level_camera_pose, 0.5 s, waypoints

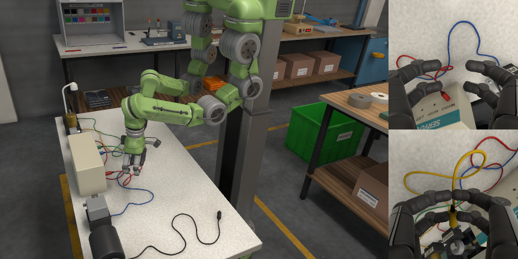R -229 697 1140, -27 93 -25, -23 -31 -92, 0, tips 18 -8 131, 18 6 131, -18 11 129, -18 -13 129. L -183 688 889, -5 100 -1, -10 -2 -99, 32, tips 19 24 131, 18 -24 131, -18 -24 131, -18 24 131. Base. Camera 795, 3 50 87, 100 -5 0
R443674535473593475477469408000t500500500i500500500m500500500r500500500 L454672472495600499490498401032t500500500i500500500m500500500r500500500 B500500500

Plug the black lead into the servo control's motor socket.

R435679516482598495518499402000t500519484i500472475m500474480r500527480 L479672454496600498436497424032
